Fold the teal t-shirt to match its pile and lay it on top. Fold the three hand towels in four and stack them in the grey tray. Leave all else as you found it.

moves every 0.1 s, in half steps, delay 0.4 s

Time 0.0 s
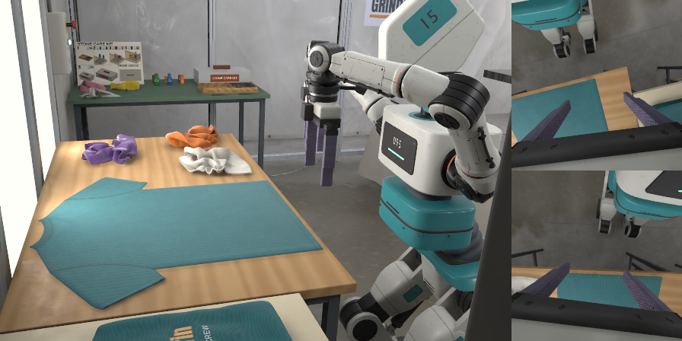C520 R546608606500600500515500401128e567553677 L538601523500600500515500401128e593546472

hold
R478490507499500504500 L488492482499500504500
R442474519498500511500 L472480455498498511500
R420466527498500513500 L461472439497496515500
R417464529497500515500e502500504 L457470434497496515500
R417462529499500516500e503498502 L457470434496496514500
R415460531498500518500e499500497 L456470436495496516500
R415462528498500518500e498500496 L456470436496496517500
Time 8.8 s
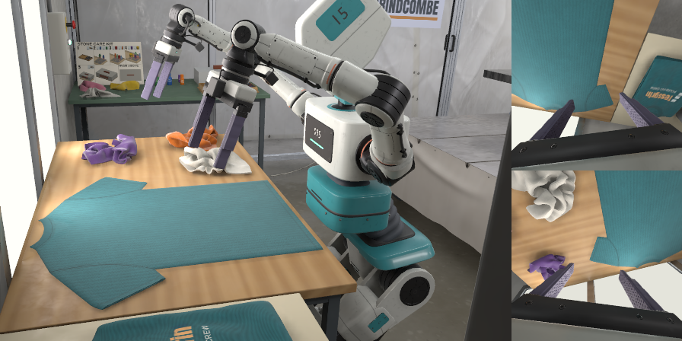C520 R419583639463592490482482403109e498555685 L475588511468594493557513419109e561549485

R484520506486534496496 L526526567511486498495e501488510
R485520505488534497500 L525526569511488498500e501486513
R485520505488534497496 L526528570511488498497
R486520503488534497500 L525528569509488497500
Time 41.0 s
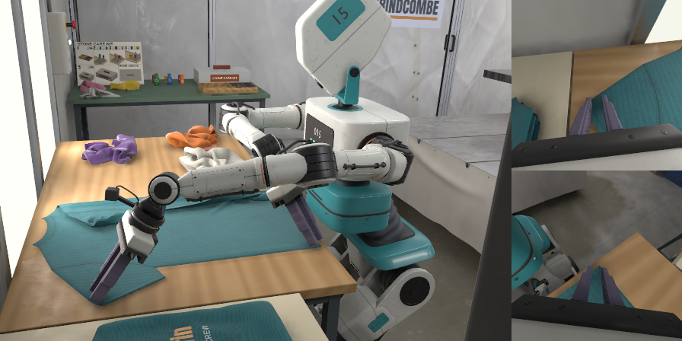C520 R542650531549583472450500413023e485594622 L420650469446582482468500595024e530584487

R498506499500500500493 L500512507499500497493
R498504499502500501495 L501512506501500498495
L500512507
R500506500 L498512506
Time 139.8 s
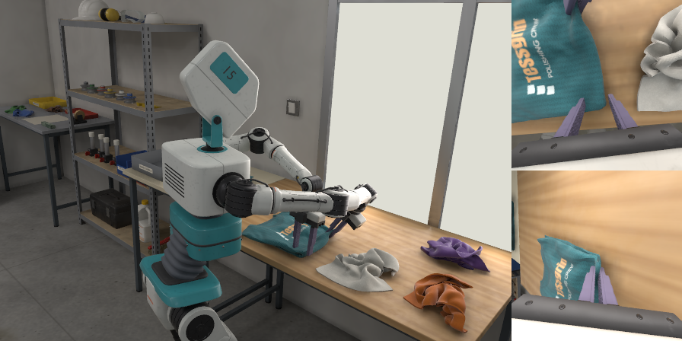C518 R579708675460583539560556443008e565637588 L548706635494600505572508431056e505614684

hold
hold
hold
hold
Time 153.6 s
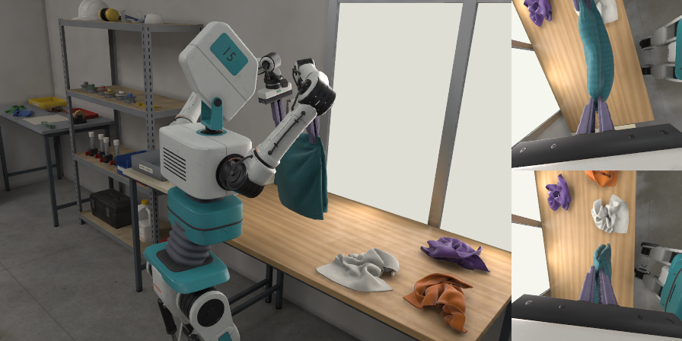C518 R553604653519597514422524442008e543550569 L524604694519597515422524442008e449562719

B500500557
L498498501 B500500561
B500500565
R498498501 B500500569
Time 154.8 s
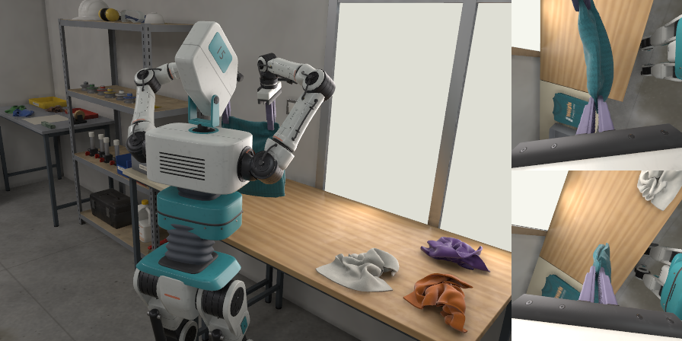C518 R511604702508597522466524409008e550550627 L464604720508597522467524409007e388562701

B500500585
B500500584
R499500498 B500500583
B500500581
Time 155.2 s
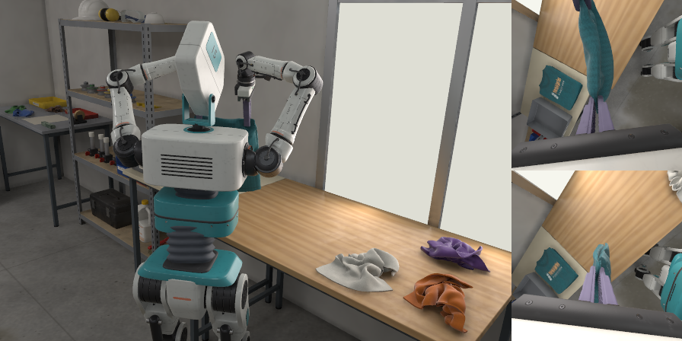C518 R489604713503597524487524404008e544550645 L439604720502597523488524404007e372562687

B500500580
B500500578
B500500576
B500500573
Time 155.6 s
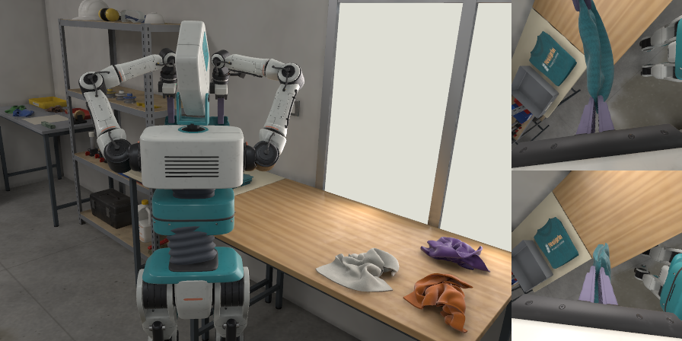C518 R461604720497597523513524404008e531550668 L411604714496597523513524404007e354562664

B500500570
B500500566
B500500562
B500500558
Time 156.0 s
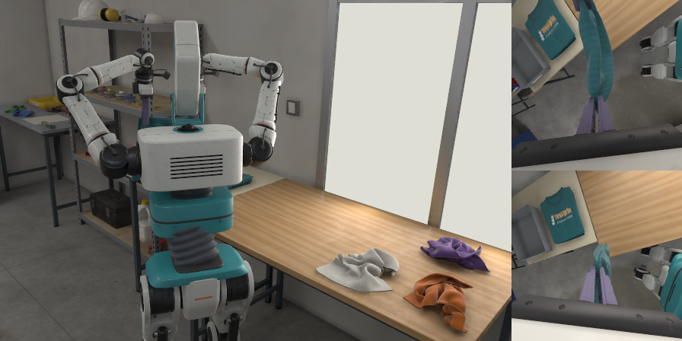C518 R431604719491597522538524411008e510550690 L385604699490597522538524411007e342562633

B500500553
B500500549
B500500544
B500500538
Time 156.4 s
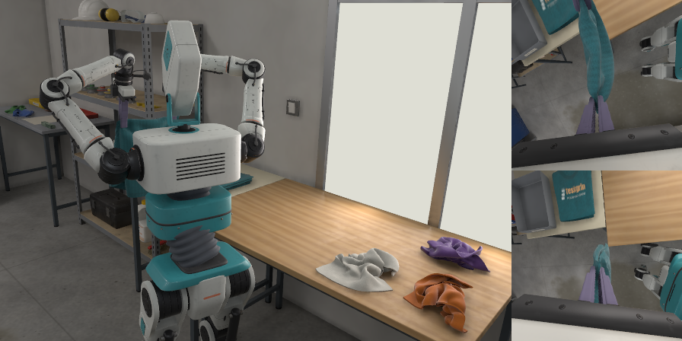C518 R410604713487597520555524420008e494550700 L368604685486597519555524420007e339562612

R503500501 B500500533
B500500528
L503500501 B500500522
R500498500500500500500 B500500516
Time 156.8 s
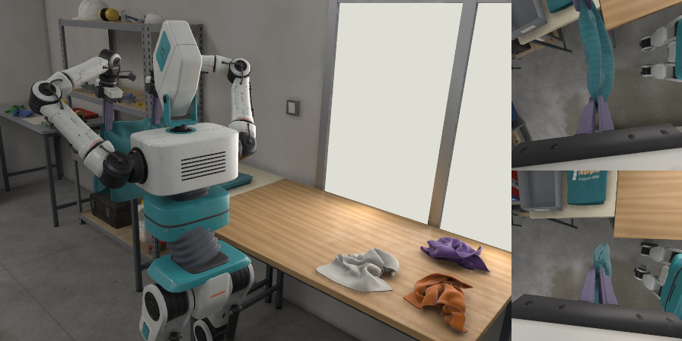C518 R396604706484597518565524428008e481550705 L359604673484597517565524428007e340562597

R501498502 L501500502500500500500 B500500510
hold
B507500500
B521500500
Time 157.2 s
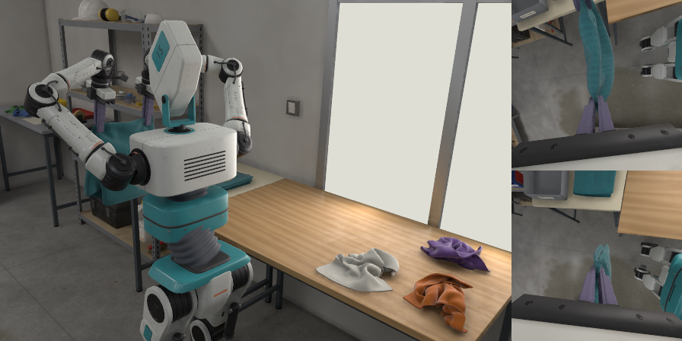C518 R390604703483597517570524432008e475550706 L355604667483597516570524432007e341562590

B536500500
B548500500
B555500500
B556500500
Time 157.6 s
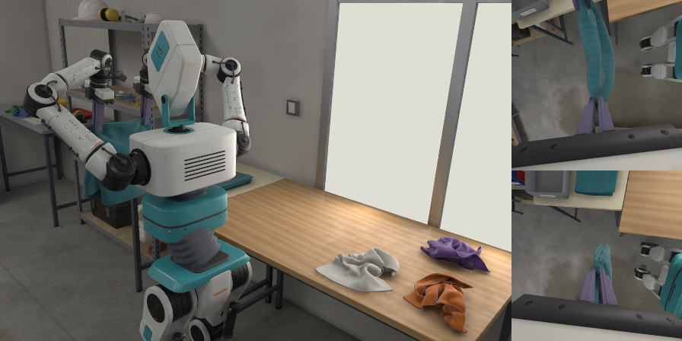C518 R387603704482597517570524433008e471550710 L352603668482597516570524433007e339562591

R500500500500500500500 B553500500
L502498499 B545500500
B532500500
R505498496 B517500500
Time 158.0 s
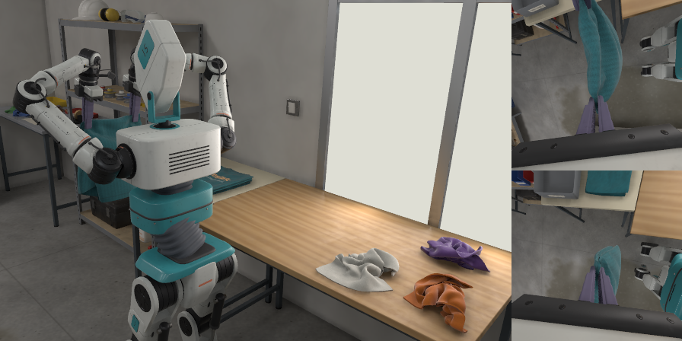C518 R372604718483597516570524433008e459550721 L337604682482597516570524433007e327562602

hold
hold
B500500500
B503500500
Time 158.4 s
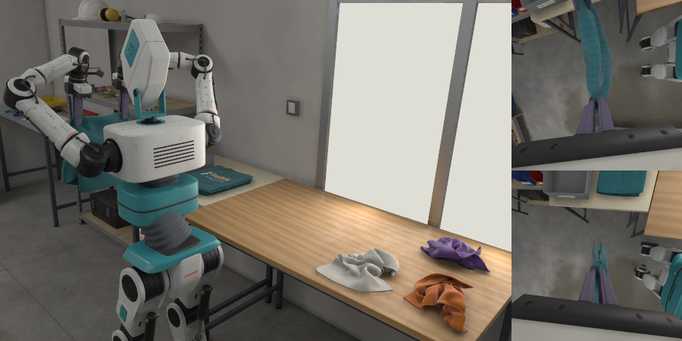C518 R359605731483597516570523433008e444550735 L324604695483597515570523433007e312562617

B504500500
B505500500
B506500500
B507500500
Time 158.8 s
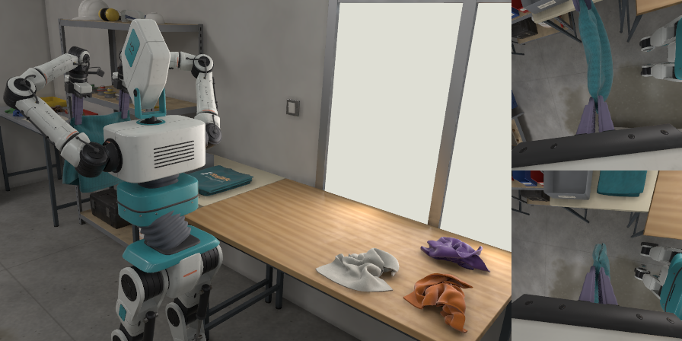C518 R360604731483597517570524433008e444550736 L324603695482597516570524433007e312562617

B507500500
B508500500
B508500500
B509500500
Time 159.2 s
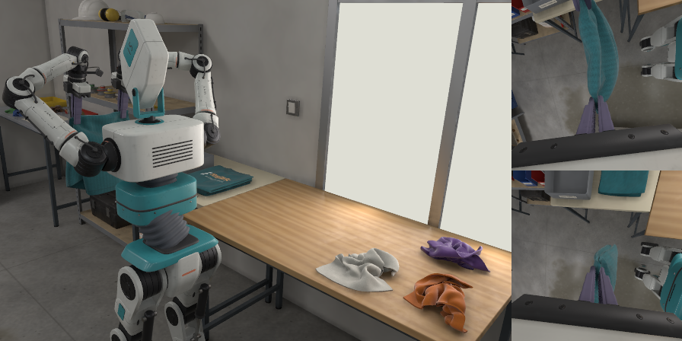C518 R358604732483597516570524433008e442550737 L323604696482597516570524433007e310562619

B509500500
B509500500
B510500500
B511500500
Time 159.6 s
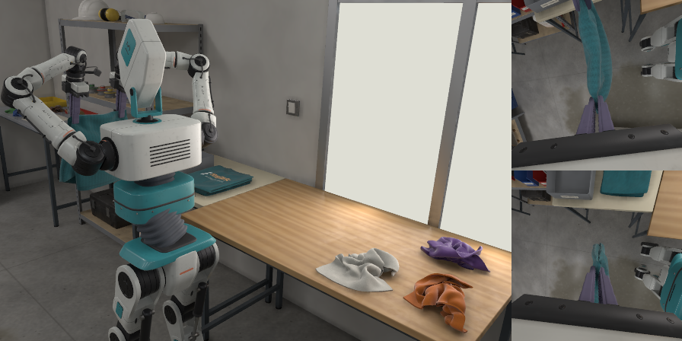C518 R355604735483597516570524433008e439550740 L320604699482597516570524433007e307562622

B511500500
B510500500
B510500500
B510500500
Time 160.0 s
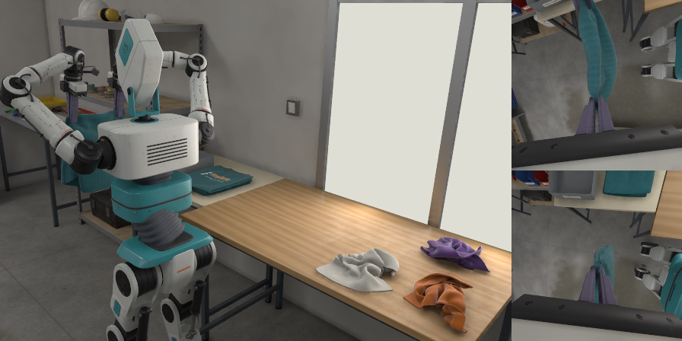C518 R352604738483597516570524433008e436550743 L317604702482597516570524433007e304562625

B511500500
B511500500
B510500500
B509500500
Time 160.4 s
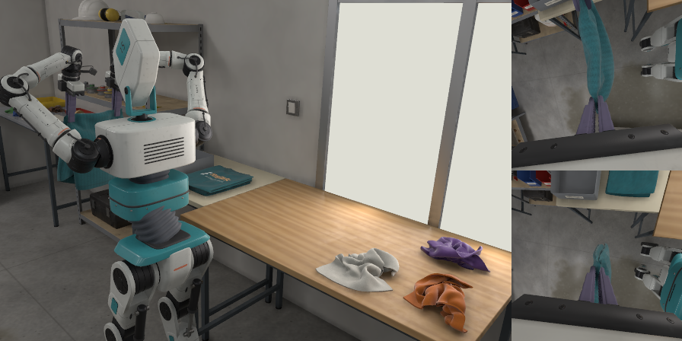C518 R349604741483597516570524433008e433550746 L314604705482597516570524433007e301562627

B509500500
B509500500
B508500500
B507500500
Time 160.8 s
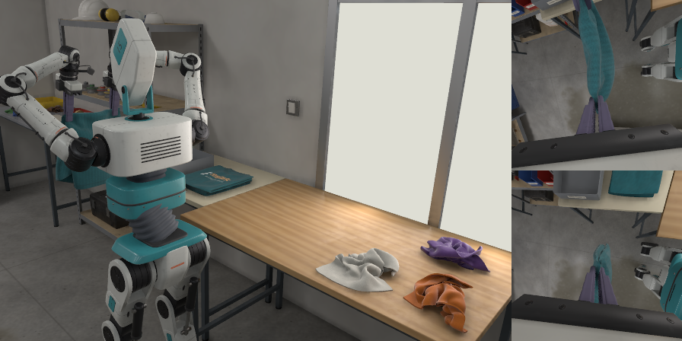C518 R345604744483597516570524433008e430550749 L310604708483597516570524433007e298562630

B506500500
B506500500
B505500500
B504500500
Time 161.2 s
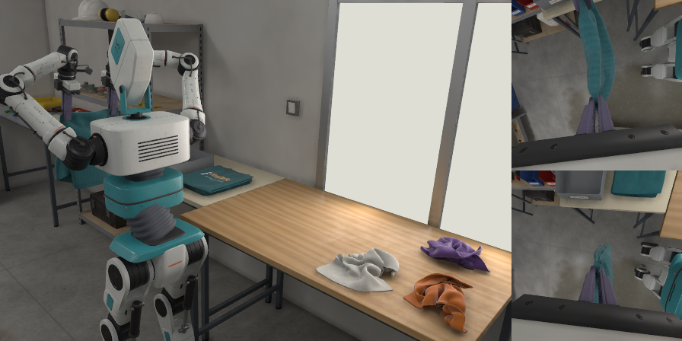C518 R342604747483597516570524433008e427550752 L307604711483597516570524433007e295562634

B503500500
B503500500
hold
hold
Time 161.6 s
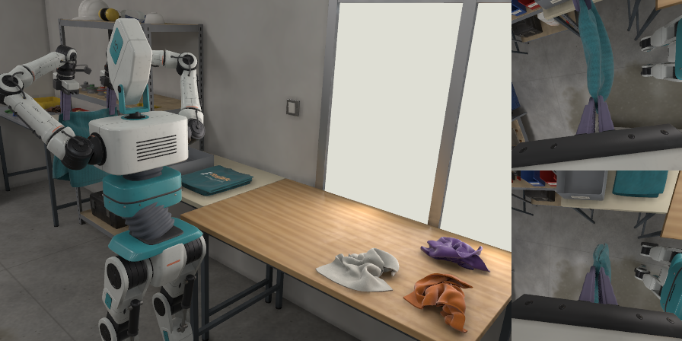C518 R341604749483597516570524433008e425550753 L306604713483597516570524433007e293562635

hold
hold
hold
hold
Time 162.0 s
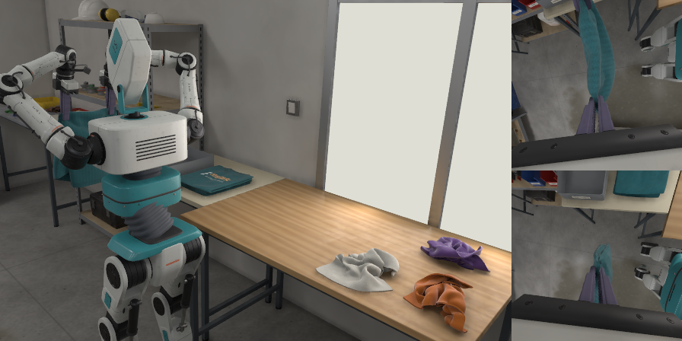C518 R340604749483597516570524433008e425550754 L305604713483597516570524433007e292562636

hold
hold
hold
R500500500
hold
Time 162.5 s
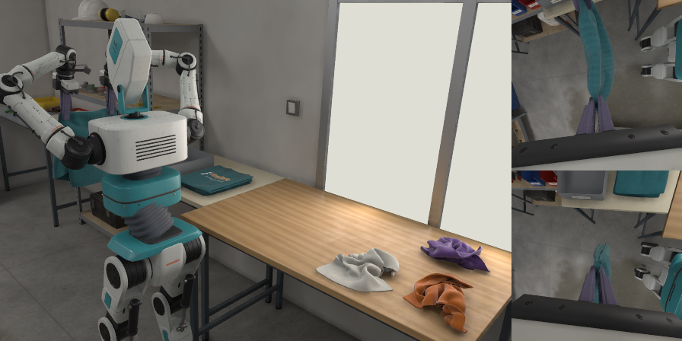C518 R340604749483597516570524433008e425550754 L305604713483597516570524433007e292562636

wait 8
B500500506
B500500517
B500500530
L498500496 B500500543
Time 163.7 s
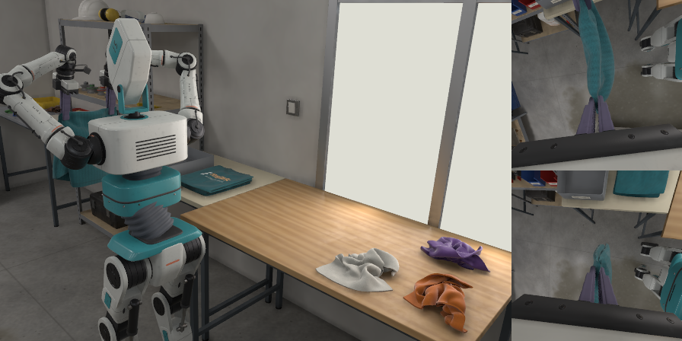C518 R340604749483597516570524433008e425550754 L305604713483597516570524433007e292562636

R496500497 B500500553
B500500562
B500500568
B500500573
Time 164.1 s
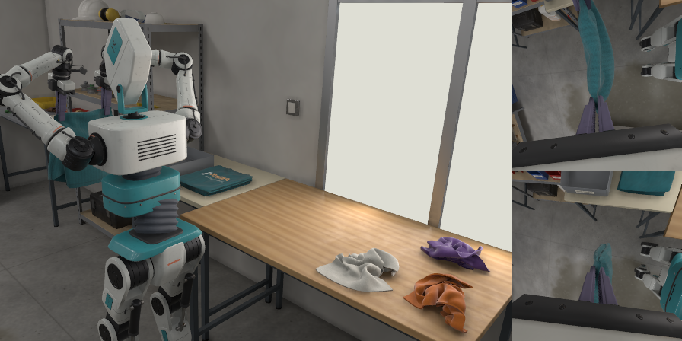C518 R334604745482597515574524437008e420550755 L302604707481597515575524438007e294562630

L499500498 B500500574
B500500574
B500500571
B500500565
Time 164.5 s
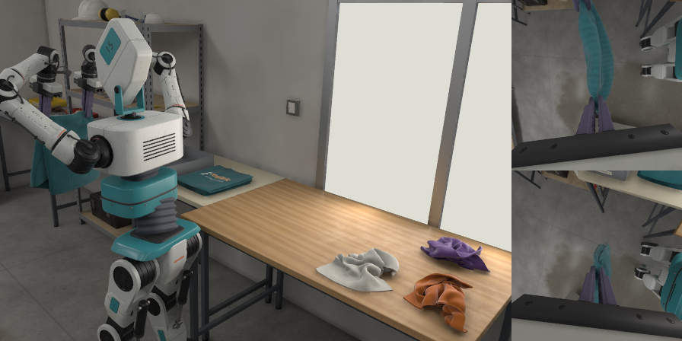C518 R318604730479597511585524453008e401550757 L294604686479597511585524453007e300562611

B500500557
L501498502 B500500548
B500500538
R501500502 B500500525
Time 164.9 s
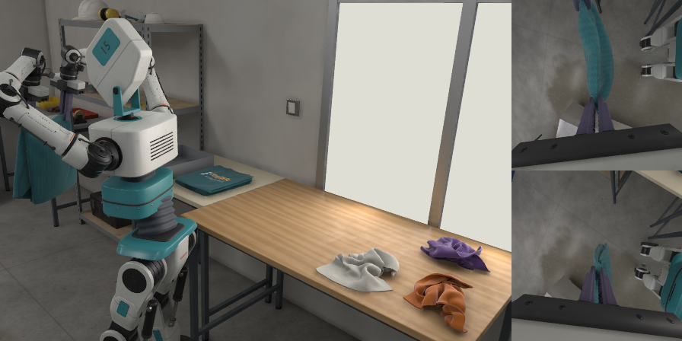C518 R303604709477597507593524473008e378550754 L289604661477597506593524473007e313562589

L501500502 B500500512
R502498504 L500500504 B501500500
B504500490
B508500482
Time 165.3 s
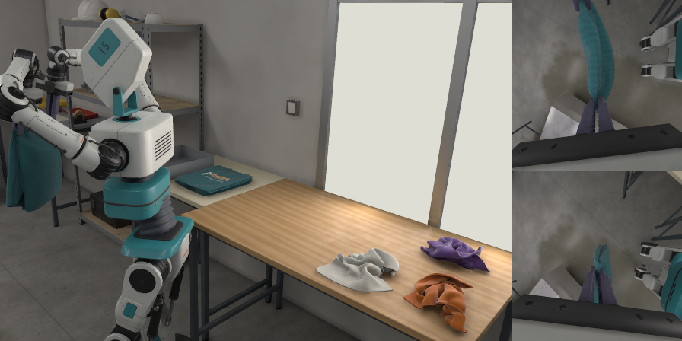C518 R297604695477597503596524487008e362550749 L290604645477597503596524487007e325562575

B512500474
R498502501500500500500 L498500501 B515499466
B518499458
R500500504 B522499451
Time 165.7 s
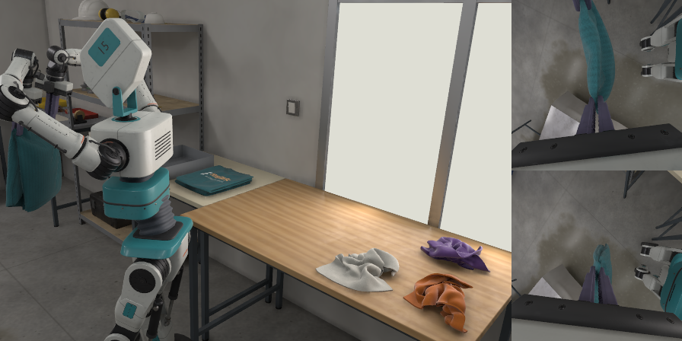C518 R297604697476597504596524485008e362550749 L289604647476597503596524486007e324562576

L501500502 B525499445
B527499439
B529498434
L501500502 B531498430
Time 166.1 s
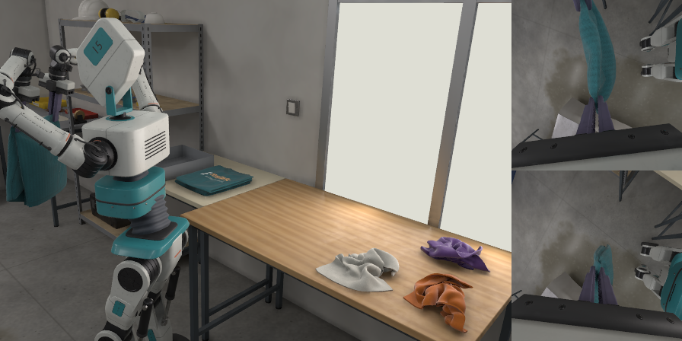C518 R295604712477597507593524473008e367550756 L280604664477597506593524473007e305562590

B533498426
R501500502 L499500503500502500500 B534498422
B535497420
B535497419
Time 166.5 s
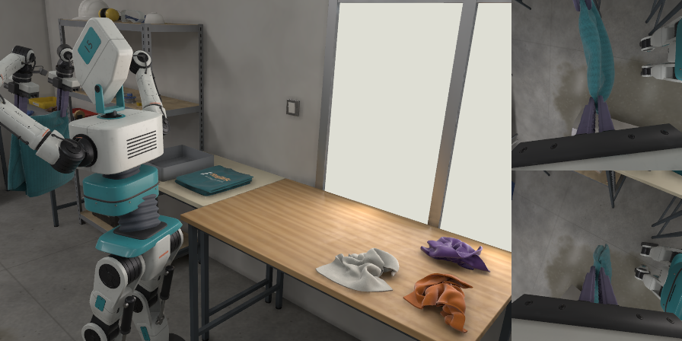C518 R295604732478597511587524457008e373550762 L273604687479597510588524458007e287562606

B536497419
B536497420
B535497421
B533498423
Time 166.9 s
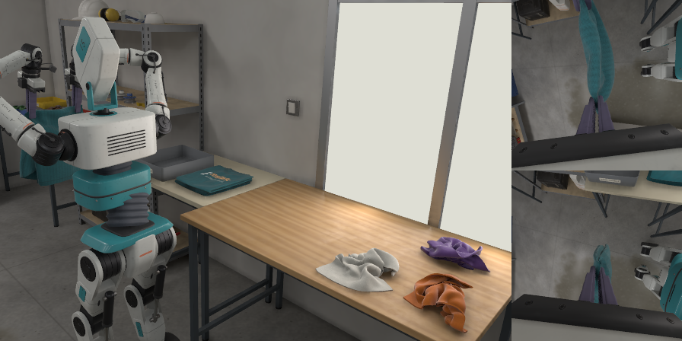C518 R302604759482597515575524438008e384550769 L269604721482597515574523437007e264562639

R502498499500502500500 B532498426
R501498497 L501498497 B531498430
B529498435
B526499441
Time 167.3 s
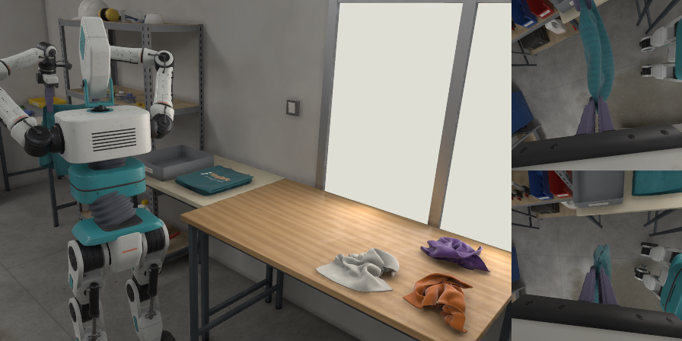C518 R317604788486597520555524420008e401550775 L275604760486597519555523420007e247562687

B523499447
B520499453
L499500498 B518499460
R499500498500500500500 B514500468
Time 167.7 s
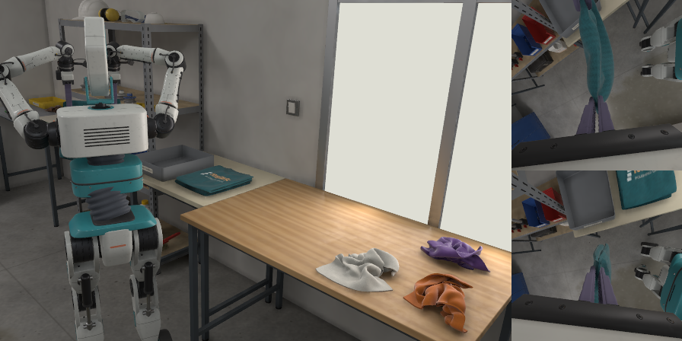C518 R333604805491597522537524410008e412550775 L286604786490597521537523410007e244562720

R497500499 B511500476
L498498496 B507500484
R497498499 L498498496 B503500493
B506500499
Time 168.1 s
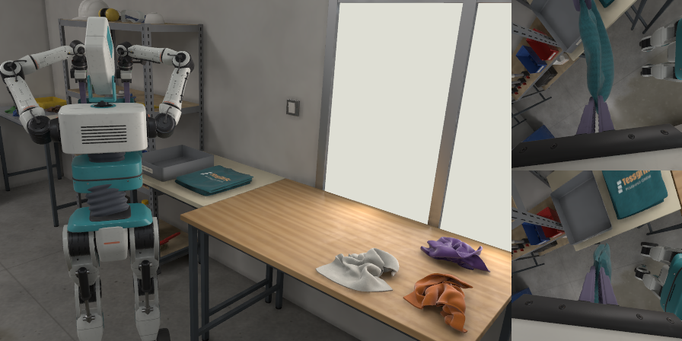C518 R344604813493597523526524406008e418550775 L295604800493597522527523406007e245562737

B518500501
B529500500
R500504509 B529500500
B517500500
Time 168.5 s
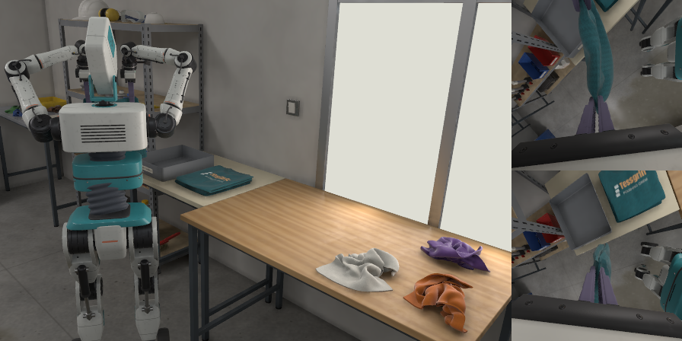C518 R347604816494597523523524406008e420550775 L298603804494597523523524406007e245562746

B505500497
B499500489
B500500479
L501502506 B502500469
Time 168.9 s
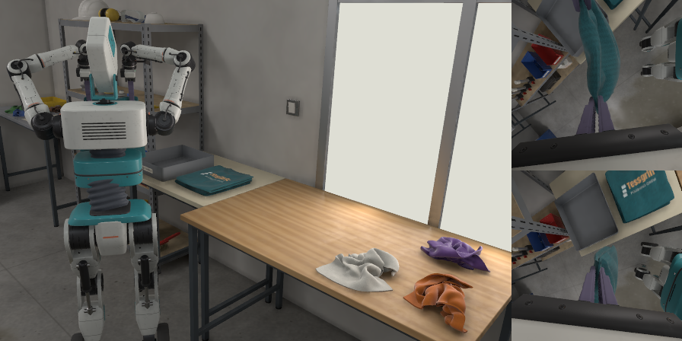C518 R344605828494597522523523405008e418550786 L295604816494597522523523405007e243562757

R502502504 B503500460
B504500451
B505500443
R503500501 L503500501 B505500437
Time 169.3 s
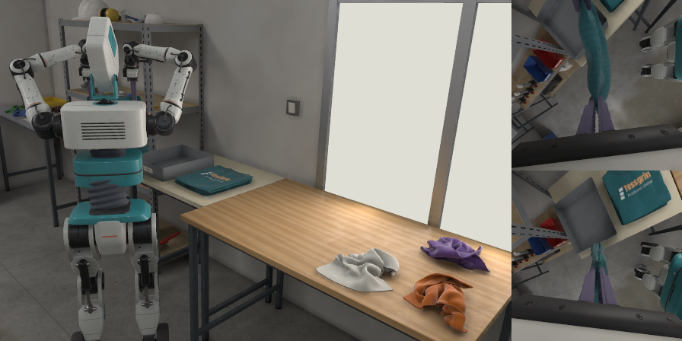C518 R351604827496597523517524404008e422550781 L301604818495597523517524404007e245562763

B505499432
B506499427
B506500424
B506500422
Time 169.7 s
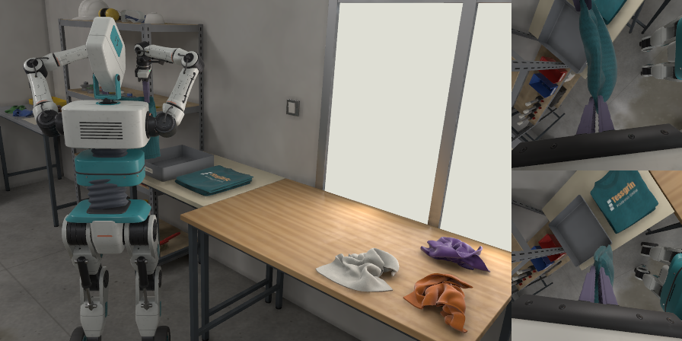C518 R367604826499597524503524403008e429550773 L316604825499597524503524403007e252562776

B506499421
B506499421
B506500423
B505500426
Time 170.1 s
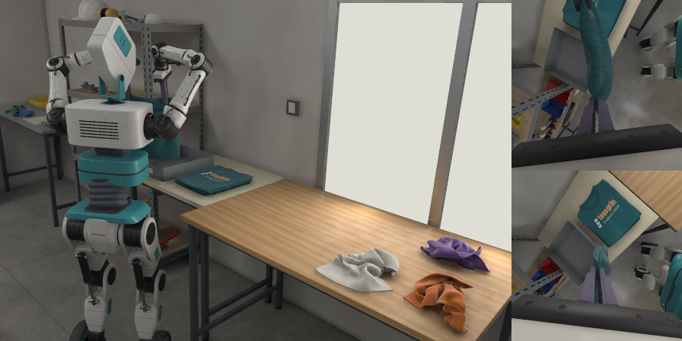C518 R391604821504597523481524405008e440550756 L342604831504597523481523405007e267562798

B505500430
B505500436
B505500443
B504499450
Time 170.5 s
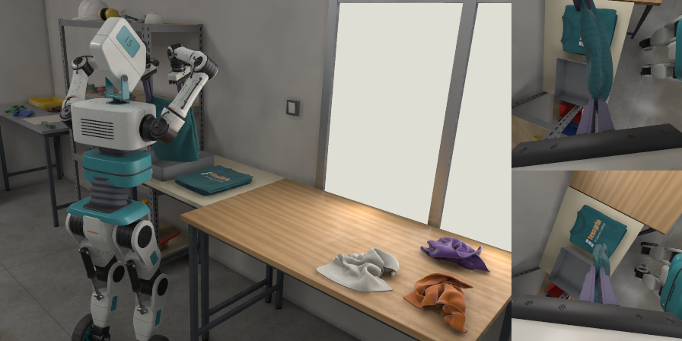C518 R418604808510597521457524413008e448550729 L373604831510597521457523413007e295562820

B503499458
B502500467
R498498501 B502500476
L496500502 B501500486
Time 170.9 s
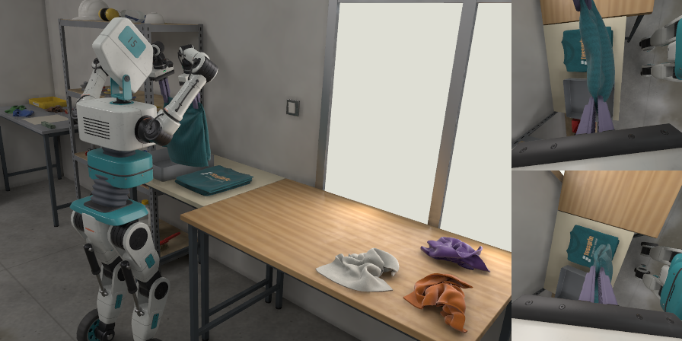C518 R433604796514597519442524422008e448550713 L393604826514597519442523422007e315562830

R499500503 L496500502
R498500501
hold
hold
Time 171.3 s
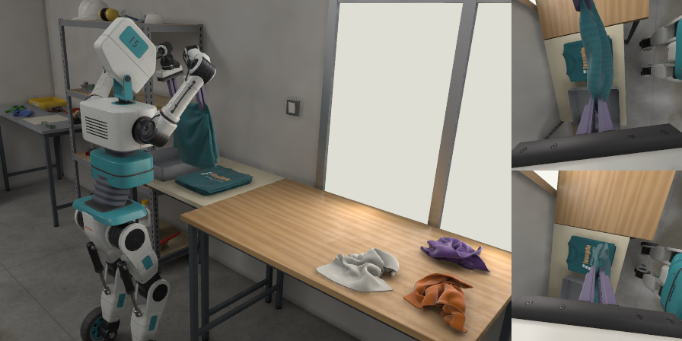C518 R439604789515597518436524427008e448550705 L402604823515597518436523427007e324562832

hold
hold
hold
hold
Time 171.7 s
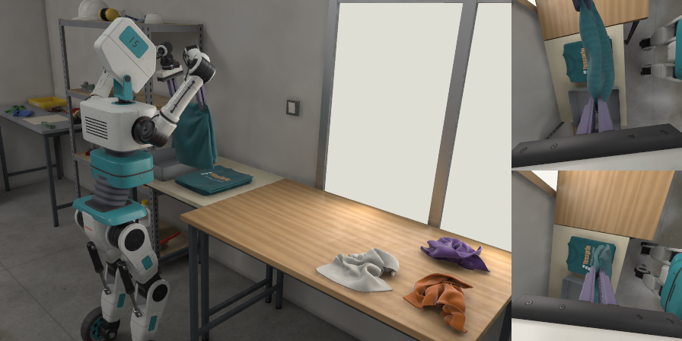C518 R439604790516597518436524427008e447550706 L401604823515597518436524427007e323562832

R500500500
hold
hold
hold
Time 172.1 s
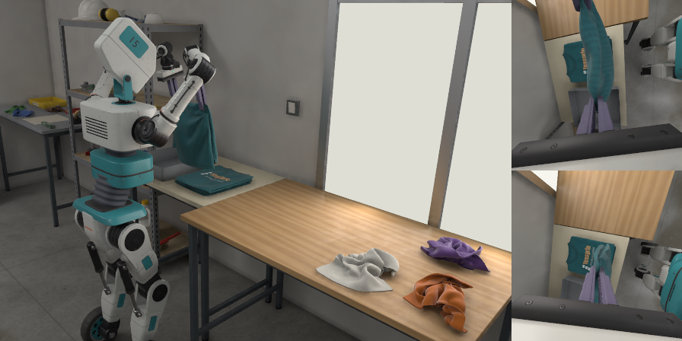C518 R439604790516597518436524427008e447550706 L401604823515597518436524427007e323562832

hold
hold
hold
hold
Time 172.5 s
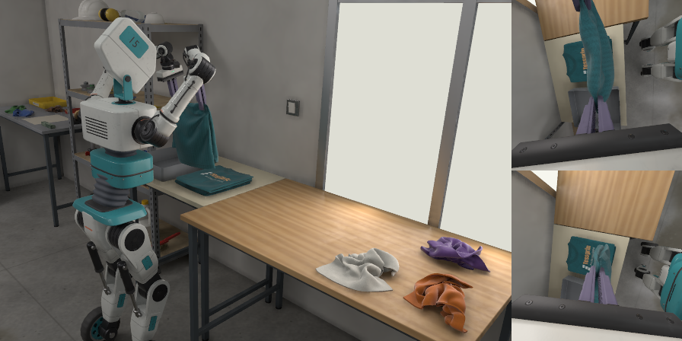C518 R439604790516597518436524427008e447550706 L401604823515597518436524427007e323562832

hold
hold
hold
hold
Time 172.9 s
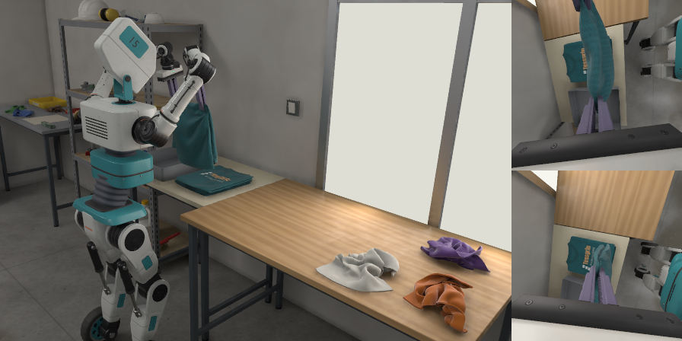C518 R439604790516597518436524427008e447550706 L401604823515597518436524427007e323562832

hold
hold
hold
hold
R517500512504500498500 L517500512504502498500
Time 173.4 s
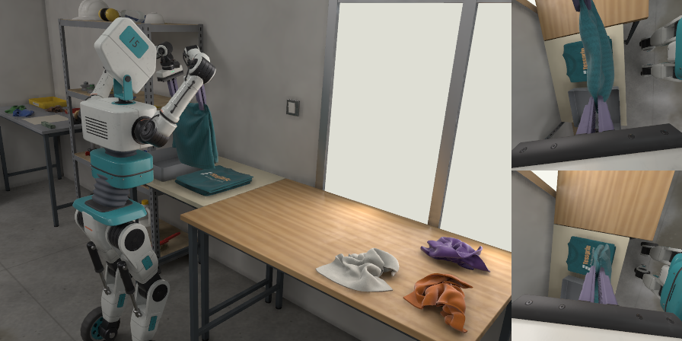C518 R439604790516597518436524427008e447550706 L401604823515597518436524427007e323562832

R534500526505502496500 L535502528506502495500
R557502541507502492500 L557504546507502492500
R570506553511504490500 L571506557511504490500
R574508558513504490500 L577508561513504490500
R575508560514502487500 L577508561514502487500
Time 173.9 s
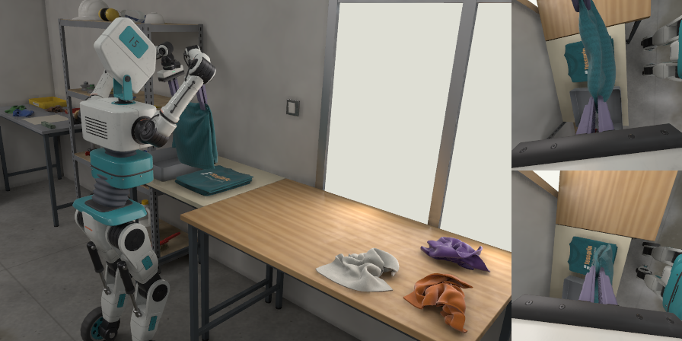C518 R442604792517597520436526428008e448551707 L405604826517596520436526428007e325563832

R574508562514502487500 L575508564514502487500
R572508563514502487500 L574510567515502486500e531512496
R570510564515502486500 L573512569515502484500e530514497
R568510568515502486500 L570512569515502484500
